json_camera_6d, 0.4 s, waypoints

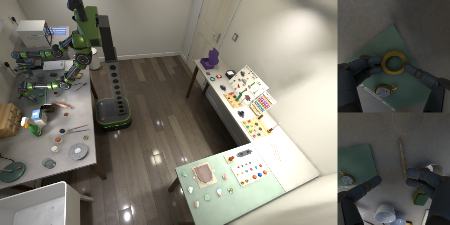R -1476 -368 1582, -13 59 80, -40 -77 50, 47, tips 0 -33 130, 12 32 131, -12 32 131. L -1408 -124 1515, -13 59 80, -96 -28 5, 41, tips 0 29 129, 12 -29 131, -12 -29 131. Base. Camera 1342, 14 -59 -80
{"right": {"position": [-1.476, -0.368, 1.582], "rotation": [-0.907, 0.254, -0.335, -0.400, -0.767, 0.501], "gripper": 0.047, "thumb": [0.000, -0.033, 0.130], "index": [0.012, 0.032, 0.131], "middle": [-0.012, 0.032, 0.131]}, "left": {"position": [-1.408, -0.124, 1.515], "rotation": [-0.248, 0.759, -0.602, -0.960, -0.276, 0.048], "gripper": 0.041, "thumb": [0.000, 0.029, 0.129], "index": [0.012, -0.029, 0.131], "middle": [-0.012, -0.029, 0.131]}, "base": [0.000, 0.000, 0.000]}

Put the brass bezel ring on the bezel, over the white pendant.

{"right": {"position": [-1.476, -0.368, 1.582], "rotation": [-0.907, 0.254, -0.335, -0.400, -0.767, 0.501], "gripper": 0.048, "thumb": [0.000, -0.033, 0.130], "index": [0.012, 0.033, 0.131], "middle": [-0.012, 0.032, 0.131]}, "left": {"position": [-1.377, -0.178, 1.529], "rotation": [-0.267, 0.754, -0.601, -0.955, -0.290, 0.060], "gripper": 0.027, "thumb": [0.000, 0.014, 0.122], "index": [0.012, -0.016, 0.126], "middle": [-0.012, -0.016, 0.126]}, "base": [0.000, 0.000, 0.000]}
